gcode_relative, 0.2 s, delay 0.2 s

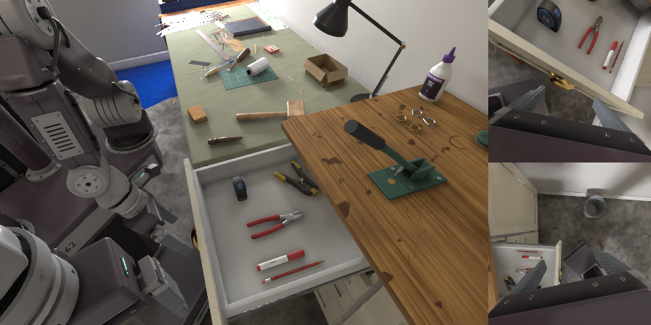R 474 -148 370, 0 0 -100, -48 -88 0, 110. L 297 44 113, 34 17 -92, 84 -49 22, 110. Camera 627 -108 680, -38 56 -73, 88 47 -9

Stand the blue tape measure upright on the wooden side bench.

T1 G91 G1 X0.2 Y0.3 Z-0.1
T2 G91 G1 X26.0 Y19.7 Z12.4 A-5.9 B-1.0 C5.9 S110.0
